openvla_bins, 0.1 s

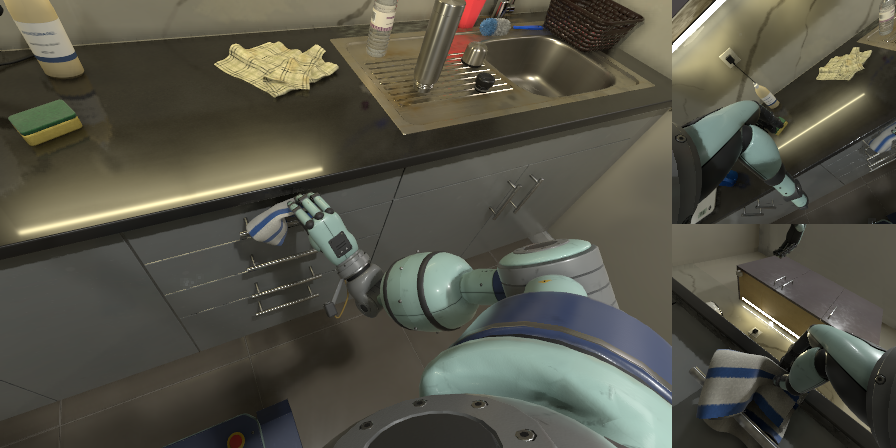R -75 -28 666, -59 -54 60, -21 -61 -76, 2, tips 18 41 124, 21 59 126, 4 57 125, -13 53 122. L -270 -138 250, -11 60 79, 38 76 -53, 96, tips 15 12 123, 21 -106 124, 4 -106 125, -13 -107 122. Camera 1342, 11 -60 -79

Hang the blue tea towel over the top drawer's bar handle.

128 130 130 115 132 131 0 129 131 127 128 127 128 128 128 128 128 128 128 128 128 128 128 128 128 255 128 128 128 128 128 128 128 128 128 128 128 128
